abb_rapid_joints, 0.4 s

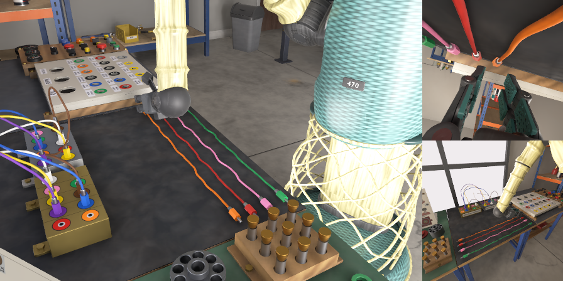R joints 136 21 4 123 -82 -86 -9, 519 -500 51, -33 -86 -39, 93 -36 0, 35. Torso joints 473. Base. Camera 1183 324 531, -66 -56 -51, -65 76 0
MoveAbsJ [135.8,21.4,3.5,122.9,-81.6,-86.3,-8.8], vmax, fine, tool0;
g_MoveTo 35.1;
Set_torso [472.7];
Set_base [0.0,0.0,0.0];

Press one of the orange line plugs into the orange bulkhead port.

MoveAbsJ [135.1,21.1,3.5,122.4,-81.2,-86.6,-8.5], vmax, fine, tool0;
Set_base [0.1,0.0,0.0];
